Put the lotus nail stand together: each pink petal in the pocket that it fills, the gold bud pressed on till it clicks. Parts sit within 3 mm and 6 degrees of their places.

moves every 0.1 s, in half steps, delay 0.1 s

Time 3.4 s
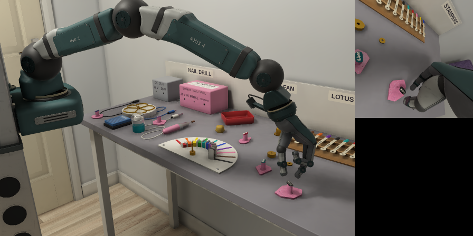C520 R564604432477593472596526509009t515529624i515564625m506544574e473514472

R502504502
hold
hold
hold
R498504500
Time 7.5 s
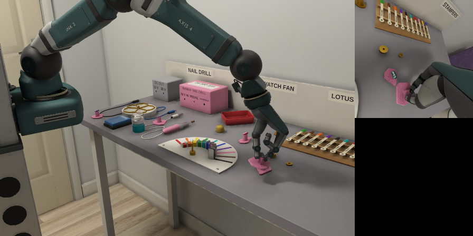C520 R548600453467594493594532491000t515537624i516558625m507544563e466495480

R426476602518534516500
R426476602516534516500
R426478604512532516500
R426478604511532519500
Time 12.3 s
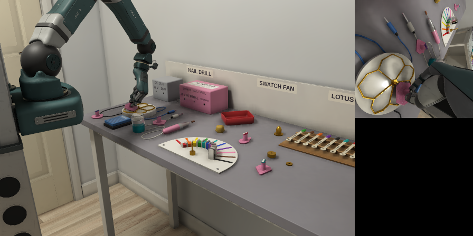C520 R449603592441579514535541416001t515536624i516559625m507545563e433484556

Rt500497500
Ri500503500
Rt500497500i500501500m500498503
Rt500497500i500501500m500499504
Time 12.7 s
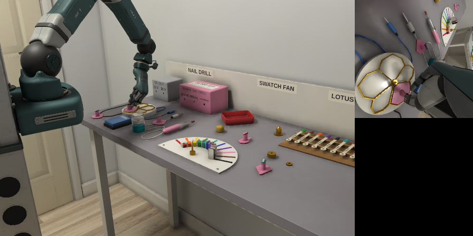C520 R449603592441579514535541416006t515533624i516563625m507545563e433484556

Rt500497500m500499508
hold
R500496500m500500503
R500490500m500500502
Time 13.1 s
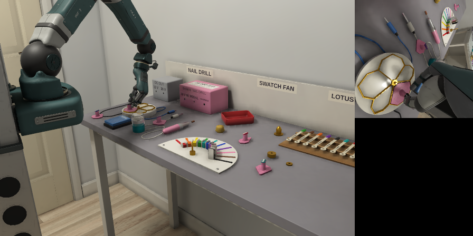C520 R449603592441579514535541416009t515530624i516564625m507544570e433484556

R500480500m500500502
R500470498m500499503
R503468495500498502500m500500502
R509472491503494504500m499500502
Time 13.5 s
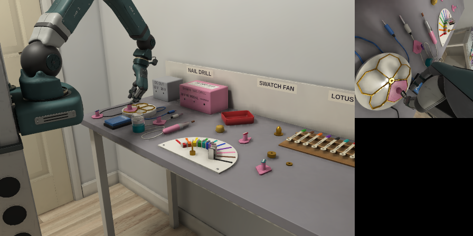C520 R449598592441579514535541416008t515530624i516564625m507543573e432481554

R521482479507488509500
R541492460514478516500
R554500444519470521500
R561504435524466523500
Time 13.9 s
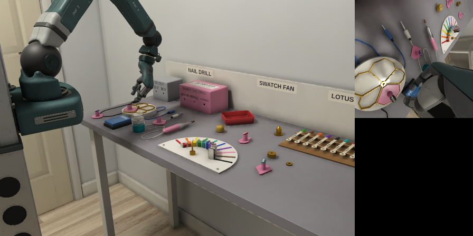C520 R455595586432573512541551424008t515530624i516564625m506543574e434479550

R561504433525464521500
R561502435527462520500
R561502435527460518500
R560502437529458516500
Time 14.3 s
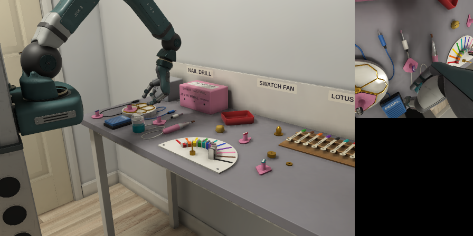C520 R469595570419559504549571449008t515530624i516564625m506543574e444480541

R560502437530456514500
R560502437530454514500
R560502437528454512500
R560500439530452510500
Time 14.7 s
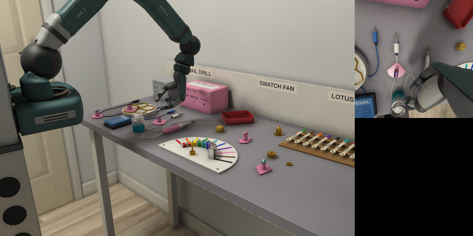C520 R482595555414550488551584483008t515530624i516564625m506543574e453483533

R558500439530450510500
R558500437529450508500
R558500437529448506500
R558498437529446506500
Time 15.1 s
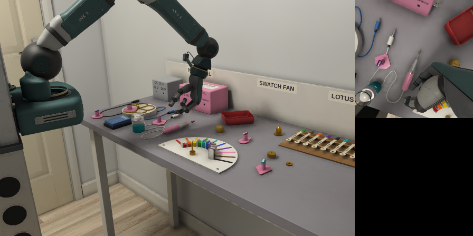C520 R497595538420550466543587526008t515530624i516564625m506543574e462488524

R558498439529446506500
R558500437529446504500
R556498437529444502500
R556498437529444502500
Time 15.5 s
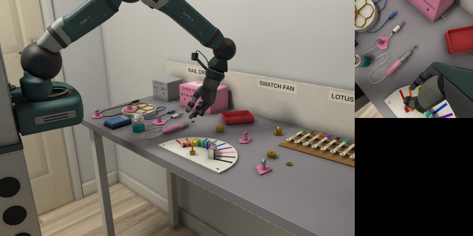C520 R511595523437557448523578558008t515530624i516564625m506543574e468493517

R556502437529444502500
R555506435528442500500
R555508435526442500500
R555510435526442498500
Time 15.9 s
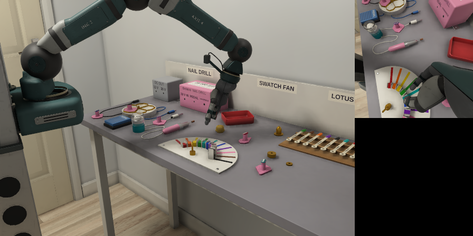C520 R524596507461569439493564576008t515530624i516564625m506543574e473500510

R555516435526442498500
R555516433526442498500
R555518433526442496500
R555518433523442495500
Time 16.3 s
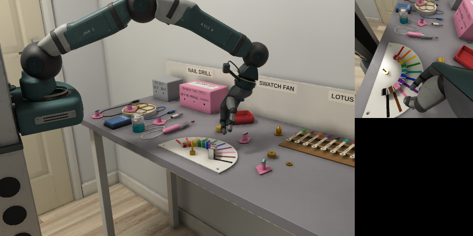C520 R537601492489581443460549577008t515530624i516564625m506543574e477508502

R557516433523442495500
R557516431523442495500
R555514433521444495500
R552510438519448493500
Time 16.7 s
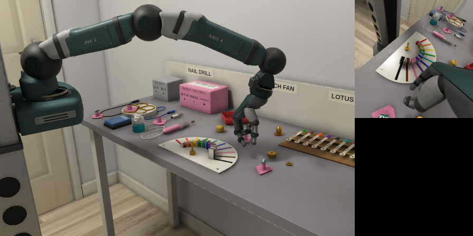C520 R551604477513590458431538561008t515530624i516564625m506543574e481522494

R542508454515458494500
R527504474510474497500
R513502490504488497500
hold
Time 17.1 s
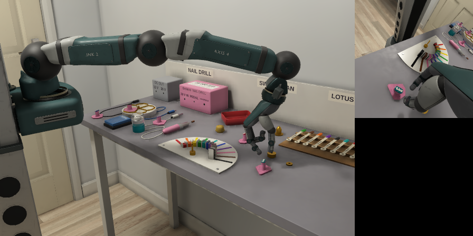C520 R557606470523592470420536548008t515530624i516564625m506543574e483534490

R502498502
hold
hold
hold
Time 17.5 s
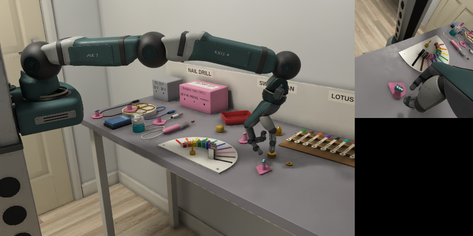C520 R557606470524592470420536548008t515530624i516564625m506543574e483536490

R497504490500500498500
R493508481499502496500
R490514475499504494500
R491518477499504494500
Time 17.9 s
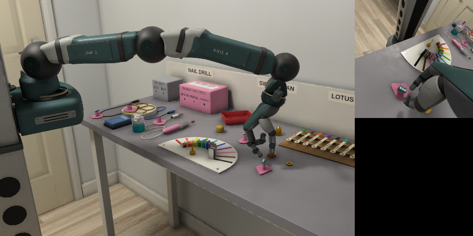C520 R557607467526592470421538549008t515530624i516564625m506543574e482532489

R493520483499504496500
R497518490
R497514496
R500510498
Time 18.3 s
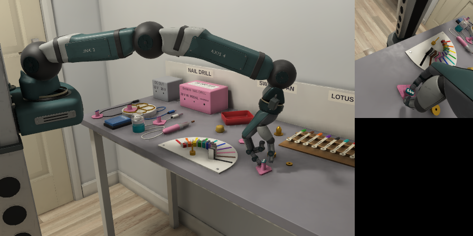C520 R555611464527591469423540550008t515530624i516564625m506543574e481529487

hold
hold
hold
Rt500504500i500495500
R500500500
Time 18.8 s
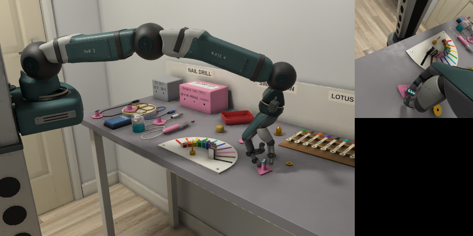C520 R555612464527591469423540550008t515530624i516563626m506543574e481529486

Ri500495500
R500500500500502500500t500499501i500498500
Rt500503499i500496498
Rt501507498i501492497m501500497
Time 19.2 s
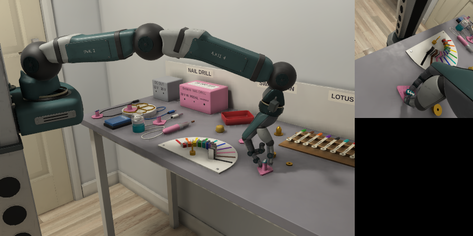C520 R555612464527591468424540551004t515532625i516559626m506543574e481530486

R500494500t501511497i501491497
R500486500m500500497
R500476500i501492498m500500497
R500468500m500500497
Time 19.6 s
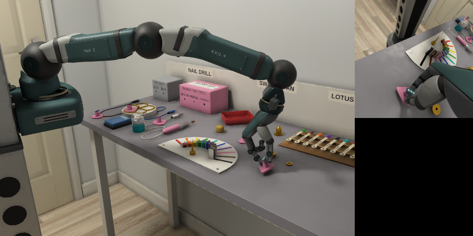C520 R555610464527591468424540551000t516535624i516558625m506543571e481529486

R500466500i501491497m500500497
R500470500t500508498i501490497m500500497
R500482500
R500494500t500509497m500500497
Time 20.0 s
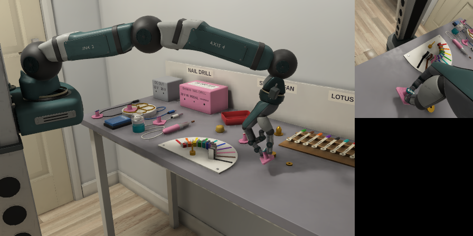C520 R555603464527591468424540551000t516535624i516557625m506544567e481525487

hold
Rm500500497
R498500502
R495500509498504498500
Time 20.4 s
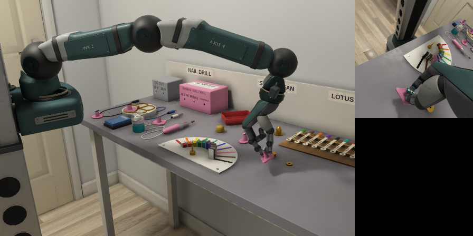C520 R555603464527591468424540551000t515536623i516557625m507544565e480524487

R486498518495510497500i502491497m500501499
R468494545491526493500
R450492572486540490500
R436488588486550488500
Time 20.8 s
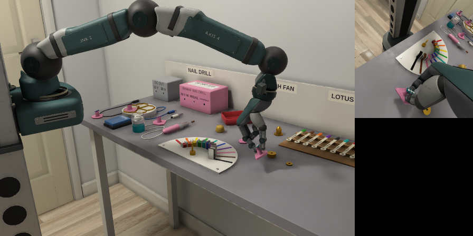C520 R551602471525588460433546559000t515536623i517557625m507545563e478514490

R429484595488554486500
R427482595490558485500
R427482595492558485500
R429482595496556484500
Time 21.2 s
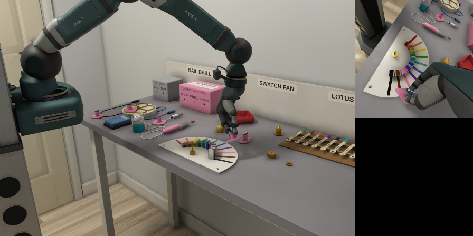C520 R535598491515581444468558575000t515536623i517557625m507545563e468492501

R429480593500556484500
R429480593502558486500
R429480593506556485500
R431484595508554485500
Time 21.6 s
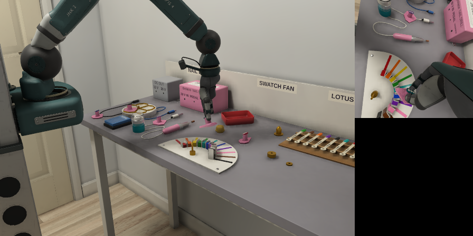C520 R519594512500580441509559580000t515536623i517557625m507545563e455478510

R429488595512554486500t501507498
R429494595514554488500
R429498595519554489500
R429504595521552489500
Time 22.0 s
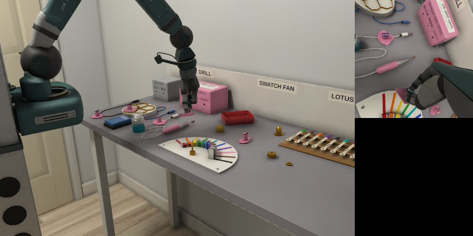C520 R503592532487586451546549574000t516536623i517557625m507545563e442470516

R427508595523550491500
R427508595525550494500
R427508595530548496500
R427510594532546497500
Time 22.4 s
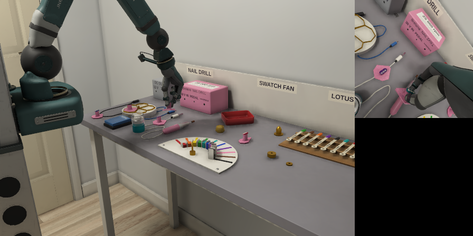C520 R487594553478594474574533558000t516536623i517557625m507545563e432465520

R425510594533544501500
R425510596535542505500
R427510594537540507500
R430508587536538511500
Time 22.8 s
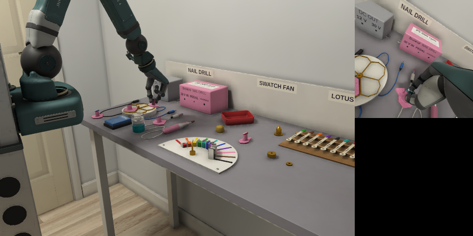C520 R470596576474596510591521536000t516536623i517557625m507545563e425464527

R438506576532532512500
R457504555522520509500
R474504532511510506500
R488502514507504503500
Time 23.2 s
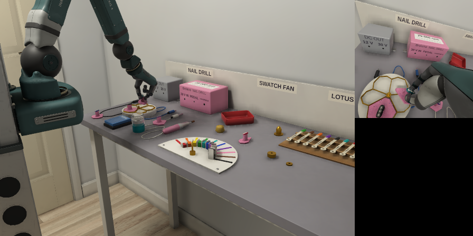C520 R460597588471591530594523524000t516536623i517557625m507545563e423465532

hold
hold
hold
R500508498499504504500
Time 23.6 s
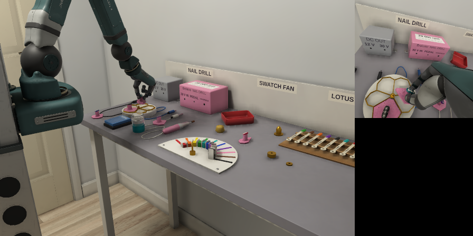C520 R460597588471590532595522523000t516536623i517557625m507545563e423465532

R499516494497506507500
R499522492497506507500t502507498
R499526494499506504500
R499524496
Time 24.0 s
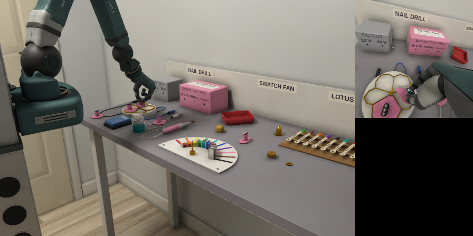C520 R459601587468589532595527519000t516536623i517557625m507545563e426467535

R500520498
R500512500
R500508500
R500508502
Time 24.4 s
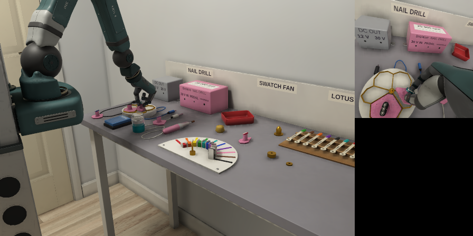C520 R459605587468589532595527518000t517536623i517557625m507545563e428469537

R499508504500498500500
hold
hold
hold
R500500500t500504499i500495498
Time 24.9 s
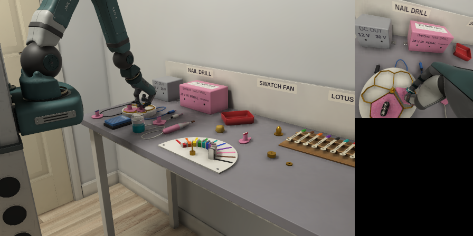C520 R459606588468589531594527519000t517536623i517557625m507545563e428470538

Rt501500500i500499500
Rt500498500i500502500
Rt500496500i500504500
Rt500496500i500504500
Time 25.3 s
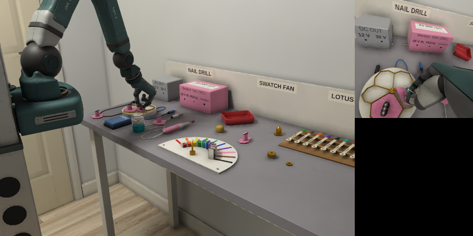C520 R459606588468589531594527519002t517534624i516558626m507545563e428470538

hold
Rt499498500i499504500m500500502
Rm500499507
Rt499499501m500500505
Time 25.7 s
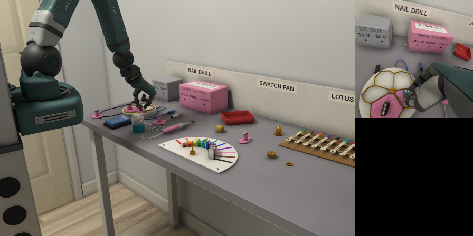C520 R459606588468589531594527519008t516531624i516563626m507545564e428470538

Rt499499501m500500503
R500496500m500500502
R500490500m500500502
R500480500
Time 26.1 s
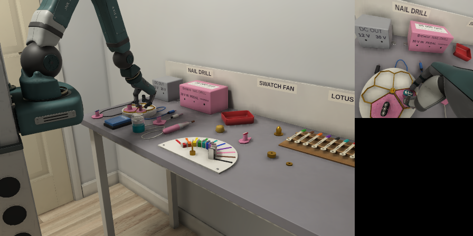C520 R459605588468589531594527519009t515530625i516565626m507544569e428470538

R500470500m500500502
R504468497498500500500m500500502
R509470495496496499500
R524476484489488495500m499500502
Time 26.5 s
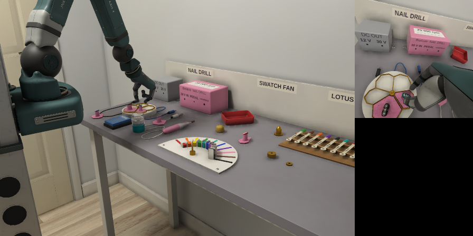C520 R460598587468590530594527520009t515530625i516564626m507544572e424466533

R546486469479478495500
R567490460473470494500m500500502
R578492452471462492500
R583490447469458494500m500500501
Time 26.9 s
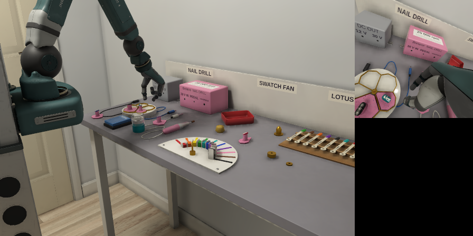C520 R473596578469595506590527535009t515530625i516564626m506544574e427466529

R585490445469456498500
R585490443472452500500
R585490443474450502500t500499500
R585490443476450503500
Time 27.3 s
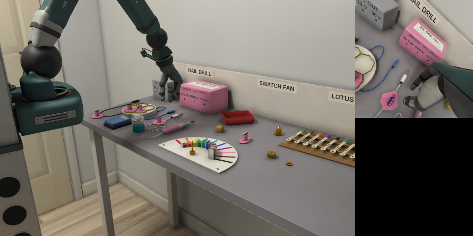C520 R491593566473593475573537557009t515530625i516564626m506544574e436469527

R583492444479450505500
R583498444479448507500
R582504442481446511500
R580510442483444511500
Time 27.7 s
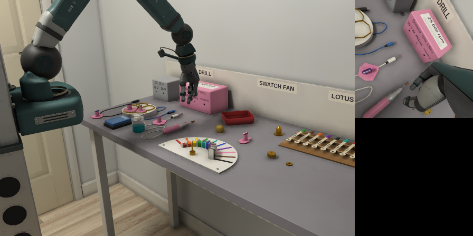C520 R509593553482586452545551574010t515529625i516564626m506544574e448476526

R580518442488444512500
R579522442490444514500
R579526442492444513500
R579528442494444515500
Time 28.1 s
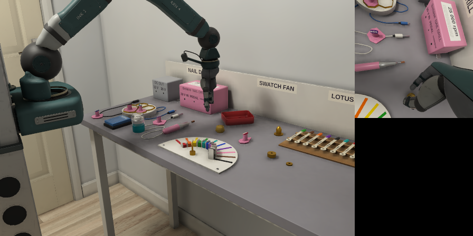C520 R525596542494580441511559580010t515529625i516564626m506544574e458484525

R579528442496442517500
R580526442500442516500
R580524442502442516500
R577520444504446516500
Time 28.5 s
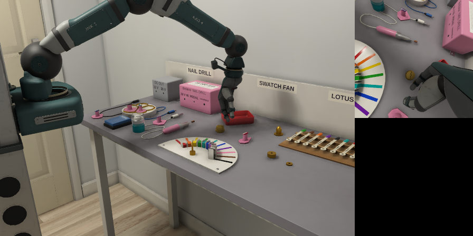C520 R543602529510580441469559575010t515529625i516564626m506544574e471501522

R571516449506450515500
R555510462506462511500
R531504479505478505500
R515500494502490502500
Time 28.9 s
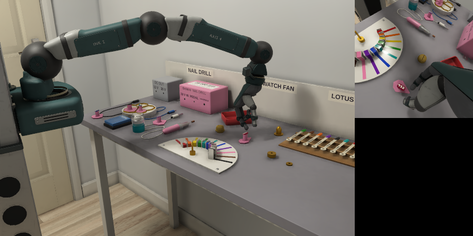C520 R557606518520584450440551562010t515529625i516564626m506544574e482526516

hold
R500500502500498500500
hold
R500498502
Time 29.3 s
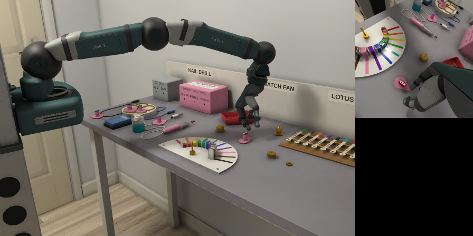C520 R558606518520584450438550561010t515529625i516564626m506544574e482528516

hold
hold
R491504495500502500500
R482508488
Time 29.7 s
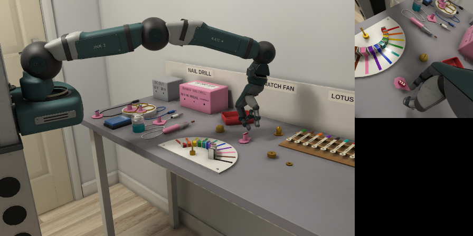C520 R558606518520584450439550561010t515529625i516564626m506544574e482528516

R476512485500502500500
R476518485
R482520490500502500500
R491518493
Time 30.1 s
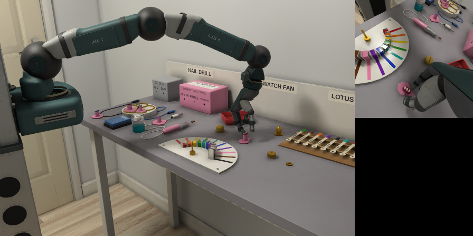C520 R553609515520584450439550562010t515529625i516564626m506544574e480520515

R497514496
R500510498
R500504500
hold
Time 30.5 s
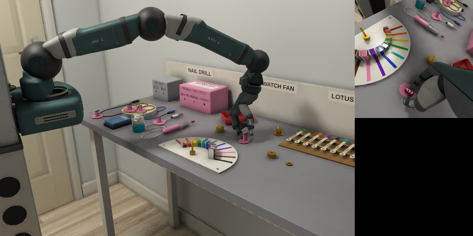C520 R552612515519584450440550562010t515529625i516564626m506544574e480520515

hold
Rt500506500i500495500
R498502498
R497502496t500506500i500494500
Rt500502499i500498499
Rt500505498i501495498m500500499
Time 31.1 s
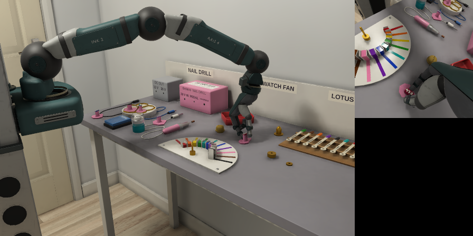C520 R552612514519584450440550562004t515533625i515561626m506544574e480520514

Rt501509497i502492497m500500497
R500494500500500498500t501510497i502491497
R500486500t501507498i501493498m500500497
R500476500500500500500t500503499i500497499m500500497
